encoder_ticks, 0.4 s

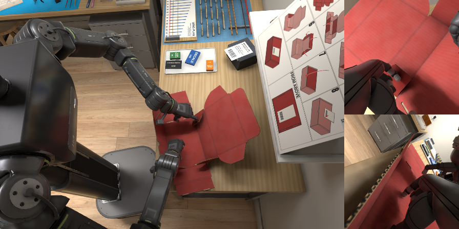R joints 33 37 -79 100 -136 35 152, 387 -33 814, 27 -1 -96, 5 100 1, 39, tips 9 4 104, 11 75 105, 5 37 56, -8 34 51, -18 33 46. L joints 30 36 -72 105 4 -60 64, 448 87 841, 5 -1 -100, -97 22 -5, 41, tips 13 -3 99, 13 -75 100, 5 -36 63, -8 -34 56, -18 -33 50. Torso joints 840. Base. Camera 409 -300 1723, -2 44 -90, 98 -16 -10
2424,2470,1151,3191,497,2444,3775,39,9,4,104,11,75,105,5,37,56,-8,34,51,-18,33,46,2385,2463,1231,3243,2092,1367,2778,41,13,-3,99,13,-75,100,5,-36,63,-8,-34,56,-18,-33,50,840,0,0,2048

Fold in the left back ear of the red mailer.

2425,2463,1146,3168,505,2435,3765,39,13,5,104,13,74,105,5,37,59,-8,35,52,-18,34,47,2382,2433,1234,3199,2064,1393,2784,41,13,-2,98,13,-77,100,5,-37,63,-8,-34,56,-17,-33,50,839,0,0,2048
